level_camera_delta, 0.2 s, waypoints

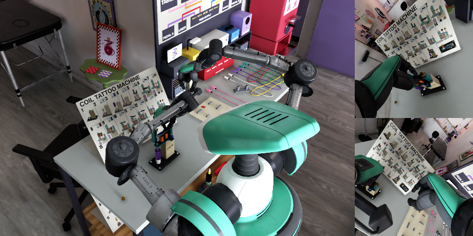R 41 753 1079, 0 100 -1, -85 0 53, 10, tips 15 29 124, 15 65 126, 6 43 74, -10 40 66, -21 39 60. L -48 870 970, -4 100 3, 83 5 -56, 0, tips 16 -37 124, 18 -57 125, 7 -45 63, -10 -43 56, -22 -41 51. Base. Camera 1950, 0 65 76, 100 0 0

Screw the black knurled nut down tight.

R499500499500500500500t500500500i501500500m500500501r500500500l500500500 L499500499t502474489i502523489m500500501r500500500l500500500
